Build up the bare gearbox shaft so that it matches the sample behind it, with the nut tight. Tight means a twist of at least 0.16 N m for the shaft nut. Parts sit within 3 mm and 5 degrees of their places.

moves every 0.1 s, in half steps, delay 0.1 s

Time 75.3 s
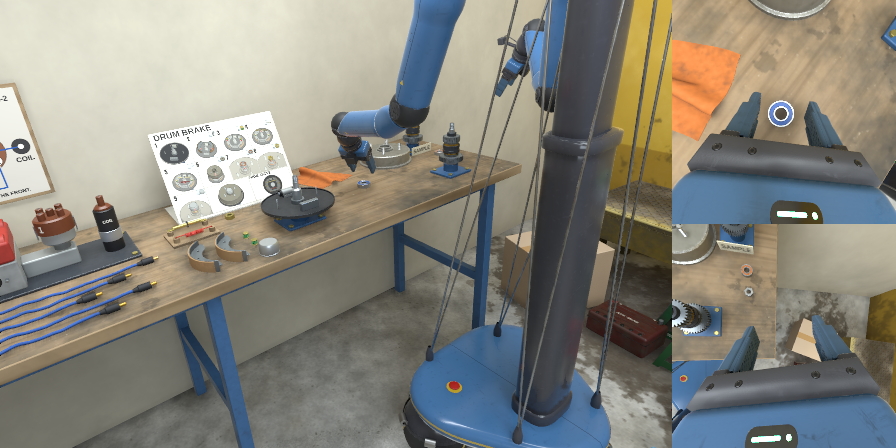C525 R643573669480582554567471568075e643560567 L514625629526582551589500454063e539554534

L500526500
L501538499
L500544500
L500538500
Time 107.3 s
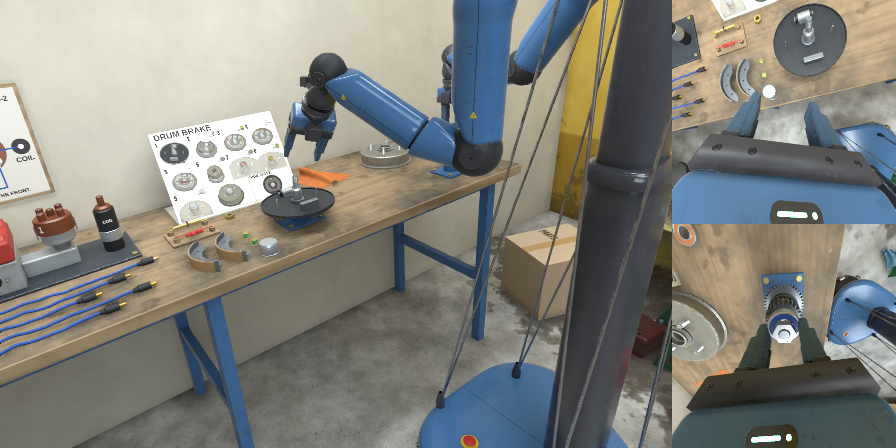C525 R593597645500600500575500433040e622541571 L472573511465582545594527522062e558560455

hold
hold
R500500500500500500500
hold
R500498500500500500460
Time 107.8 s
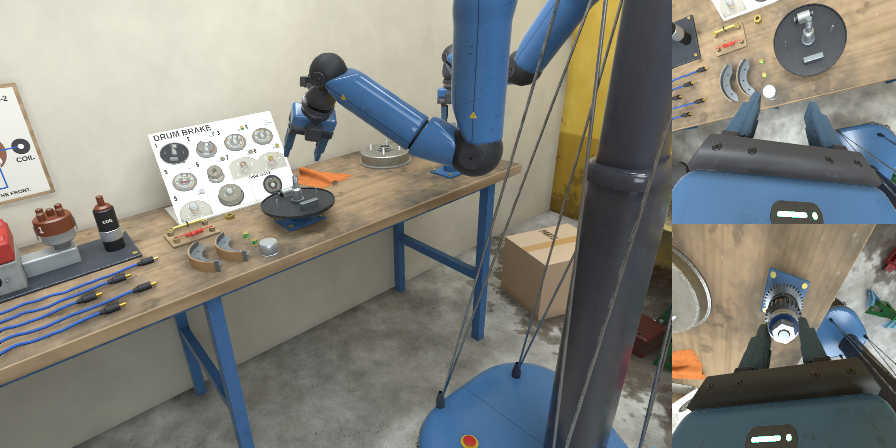C525 R593597645500600499590500456040e622541571 L472573511465582545594527522062e558560455

hold
hold
hold
hold
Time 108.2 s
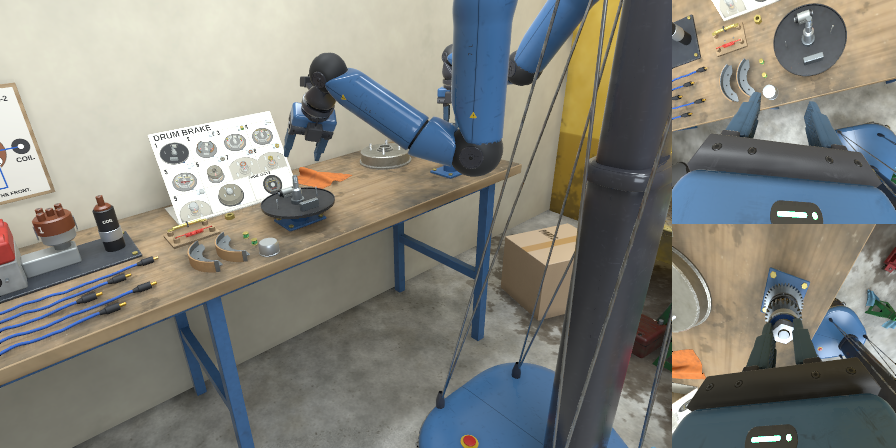C525 R593597645500600499590500456026e622541571 L472573511465582545594527522062e558560455

hold
R500500500500508500500
R500500500500544500500
R500500500500584500500
R500500500500602500500
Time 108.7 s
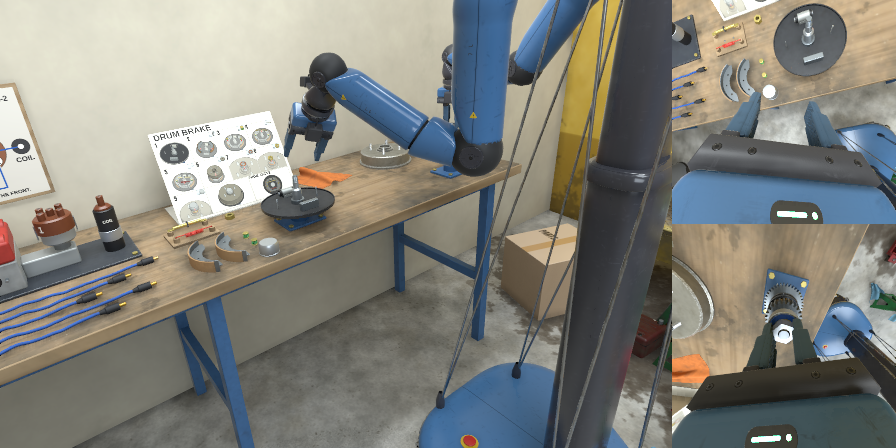C525 R593597645500600499582500443026e622541571 L472573511465582545594527522062e558560455

R500500500500606500500
R500500500500606500500
R500500500500604500500
R500500497500604500500
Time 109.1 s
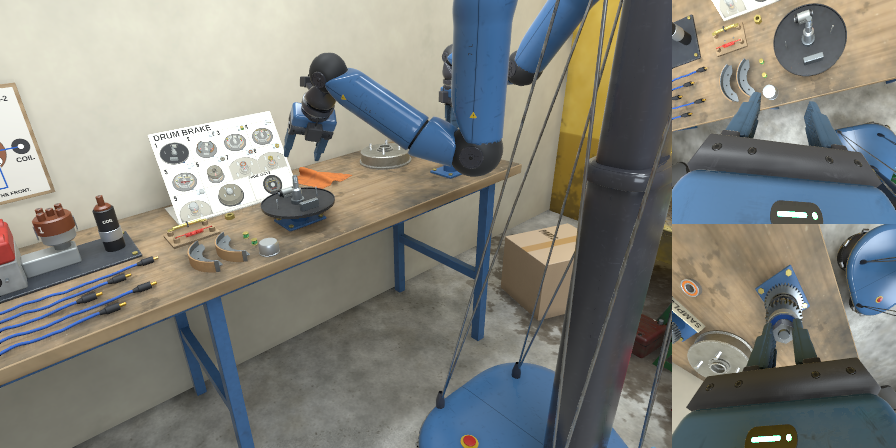C525 R593597645500600500517500401026e622541571 L472573511465582545594527522062e558560455

R500500497499606499500
R500500497499606499500
R500500497500606500500
R500500497499604499500
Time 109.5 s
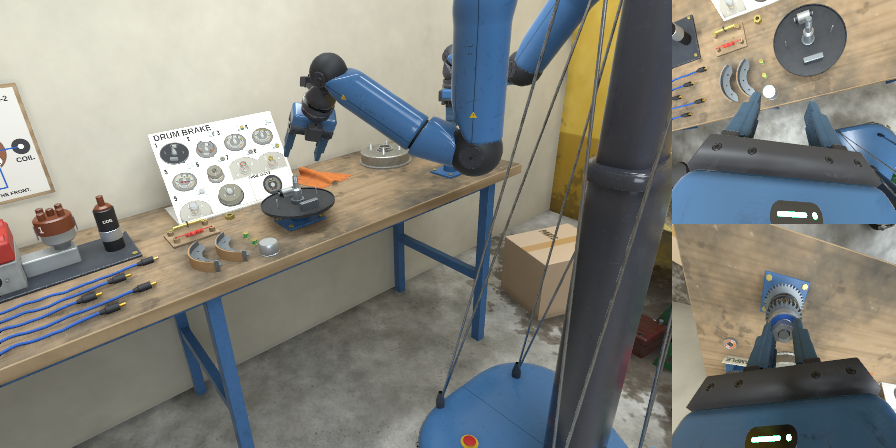C525 R593597645500600500441500419026e622541571 L472573511465582545594527522062e558560455

R500500497499604499500
R500500497500606500500
R500500497499606501500
R500500497499606501500
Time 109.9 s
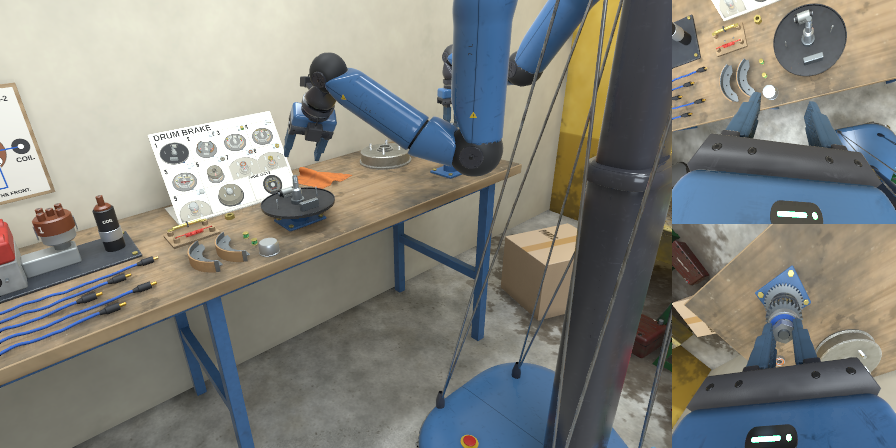C525 R593597645500600500401500487026e622542571 L472573511465582545594527522062e558560455

R499500499500604500500
R499500499499604501500
R499500499499606501500
R499500499500606500500
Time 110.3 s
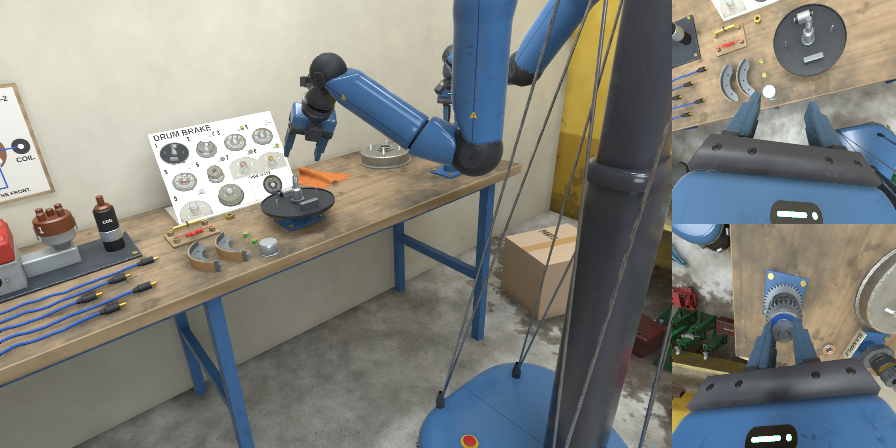C525 R593597645500600500422500562026e622542571 L472573511465582545594527522062e558560455

R499500499500606500500
R499500499499606501500
R499500499500604500500
R499500499500604500500
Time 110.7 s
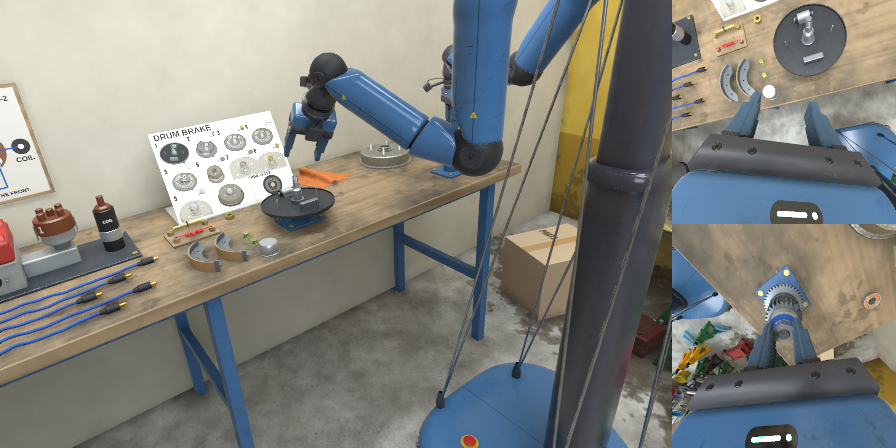C525 R593597645500600500491500600026e622542571 L472573511465582545594527522062e558560455

R499500499499606501500
R499500499500606500500
R499500499500598500500
R499500499500560500500
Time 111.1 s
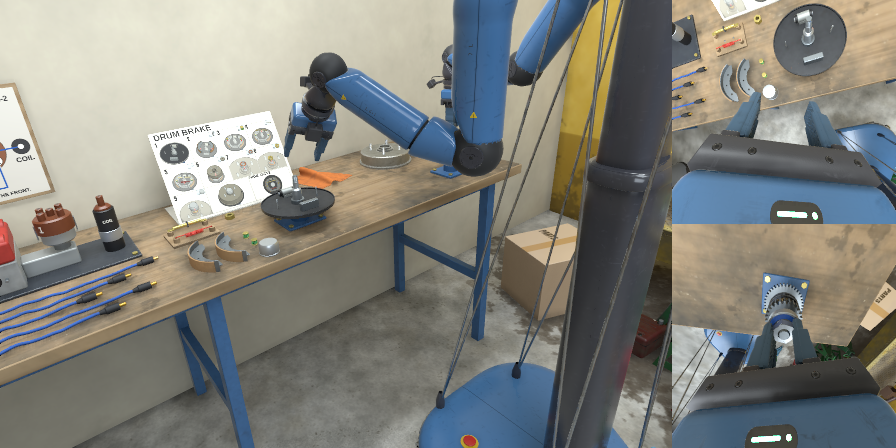C525 R593597645500600500566500575026e622542571 L472573511465582545594527522062e558560455

R499500499500520500500
hold
hold
R499500499500500500514
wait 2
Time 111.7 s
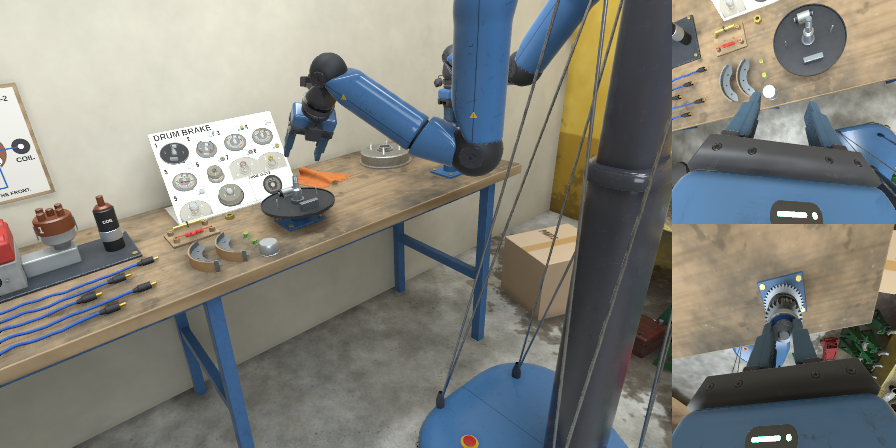C525 R593597645500600500584500555026e622542571 L472573511465582545594527522062e558560455

hold
hold
hold
R501498501500476500500
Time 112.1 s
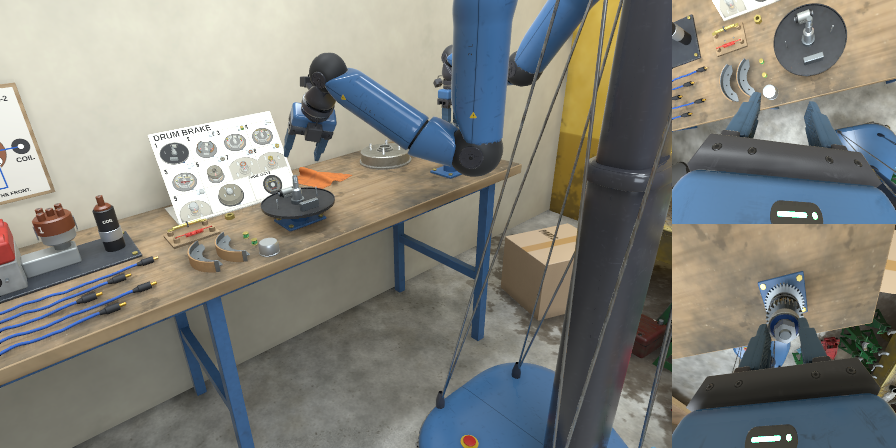C525 R592598645500600500583500555040e622542571 L472573511465582545594527522062e558560455

R501500501500432500500
R501500501500404500500
R500500500499396501500
R500498500499394501500
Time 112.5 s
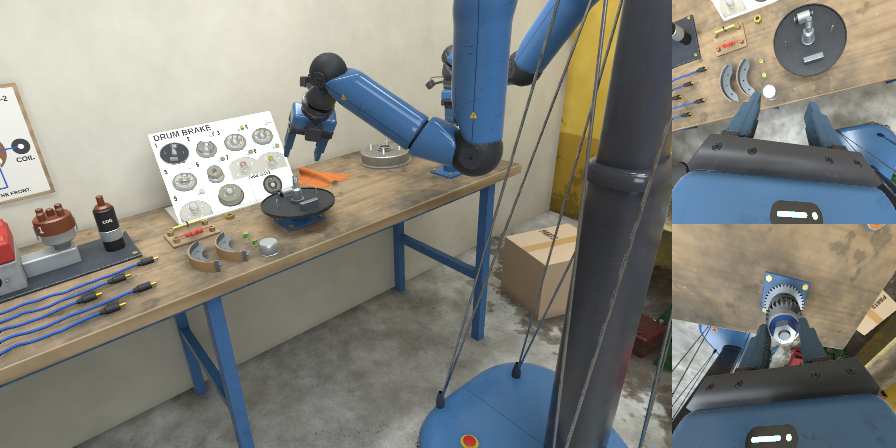C525 R593598645500600500544500590040e622541571 L472573511465582545594527522062e558560455

R500498500500394500500
R500500500501396501500
R501500499501396501500
R501498499500394500500
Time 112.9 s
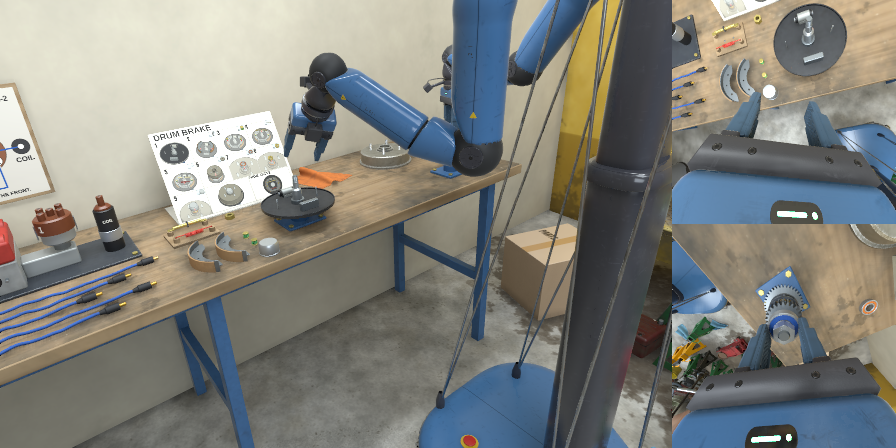C525 R593598645499600500465500594040e622541571 L472573511465582545594527522062e558560455

R500498500500394500500
R500500500500396500500
R500500500500396500500
R499500499500394500500
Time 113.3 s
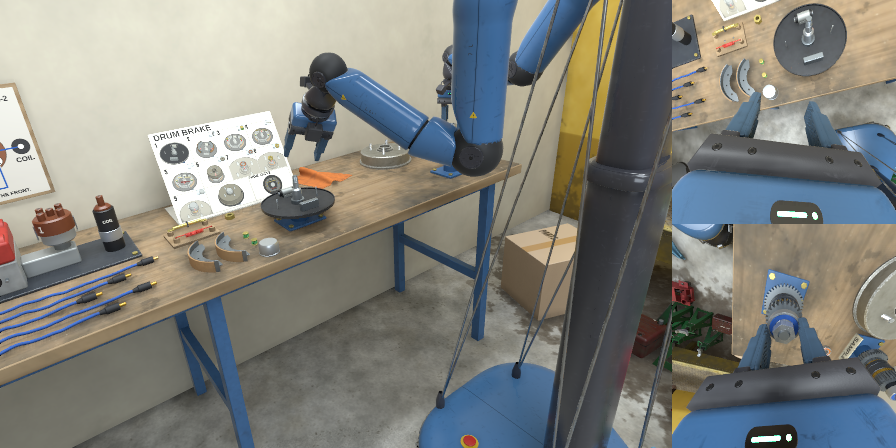C525 R593598645499600500408500540040e622542571 L472573511465582545594527522062e558560455

R500500500500394500500
R500500500500396500500
R500498500500396500500
R501498499500394500500
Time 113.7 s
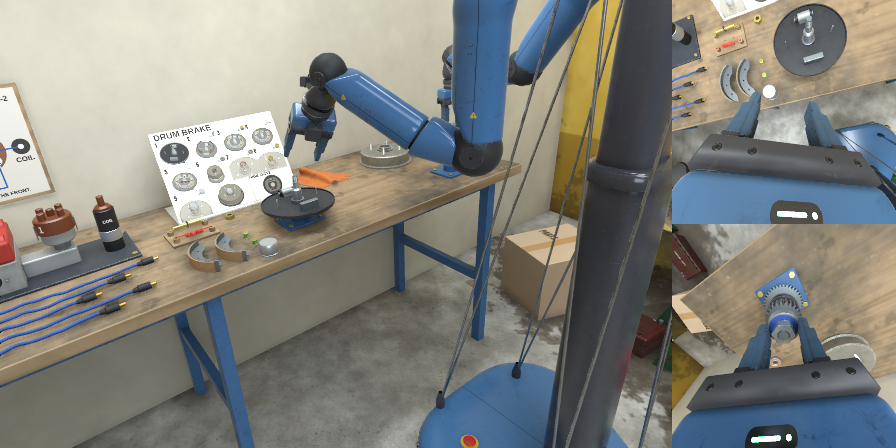C525 R593598645500600499408499462040e622541571 L472573511465582545594527522062e558560455

R501500499500394500500
R500500500500396500500
R500498500500396500500
R500498500501394501500
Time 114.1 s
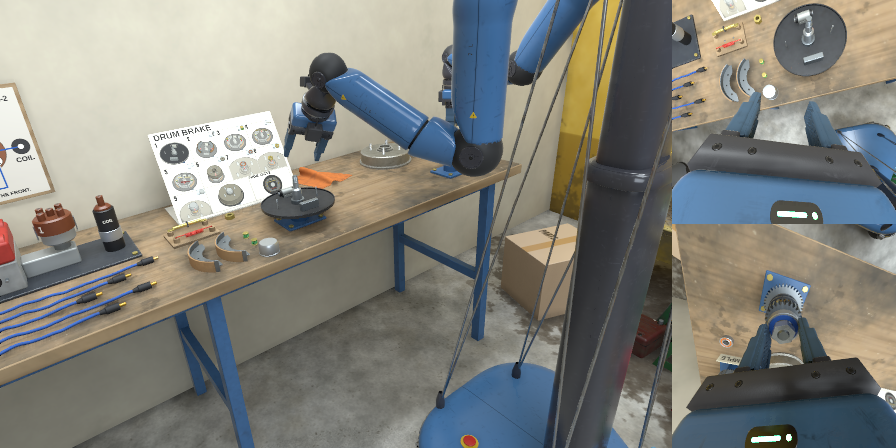C525 R593598645500600499464499407040e622541571 L472573511465582545594527522062e558560455

R500500500501394501500
R500500500500394500500
R500500500500394500500
R500500500500396500500
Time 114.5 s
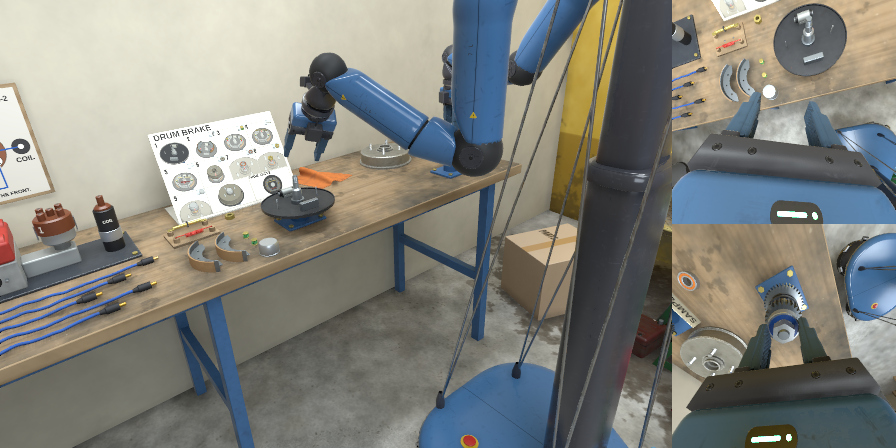C525 R593598645500600499543499410040e622541571 L472573511465582545594527522062e558560455

R501500499500396500500
R500498500500418500500
R500500500500462500500
hold
